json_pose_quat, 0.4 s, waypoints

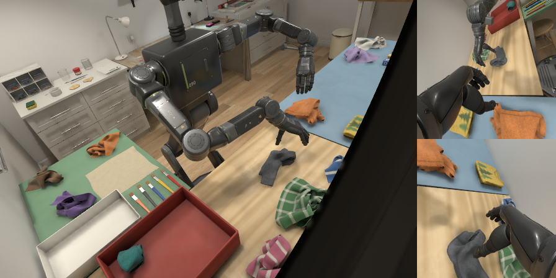R 436 139 896, -2 -2 -100, 67 74 -3, 92, tips 15 -7 124, 21 100 125, 4 100 125, -13 101 122, -27 97 106. L 331 374 1003, 4 -7 -100, -47 88 -8, 44, tips 15 -17 124, 21 -76 126, 4 -77 125, -13 -77 122, -28 -79 109. Base. Camera 843 -561 1619, -63 44 -64, 68 72 -17
{"right": {"position": [0.436, 0.139, 0.896], "rotation": [0.004, -0.358, -0.934, 0.014], "gripper": 0.092, "thumb": [0.015, -0.007, 0.124], "index": [0.021, 0.100, 0.125], "middle": [0.004, 0.100, 0.125], "ring": [-0.013, 0.101, 0.122], "little": [-0.027, 0.097, 0.106]}, "left": {"position": [0.331, 0.374, 1.003], "rotation": [0.011, -0.244, 0.969, -0.040], "gripper": 0.044, "thumb": [0.015, -0.017, 0.124], "index": [0.021, -0.076, 0.126], "middle": [0.004, -0.077, 0.125], "ring": [-0.013, -0.077, 0.122], "little": [-0.028, -0.079, 0.109]}, "base": [0.000, 0.000, 0.000]}

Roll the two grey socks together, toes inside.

{"right": {"position": [0.442, 0.137, 0.886], "rotation": [0.011, -0.386, -0.922, 0.026], "gripper": 0.088, "thumb": [0.015, -0.005, 0.124], "middle": [0.004, 0.099, 0.125], "ring": [-0.013, 0.095, 0.122], "little": [-0.027, 0.096, 0.107]}, "left": {"rotation": [0.011, -0.244, 0.969, -0.045]}}
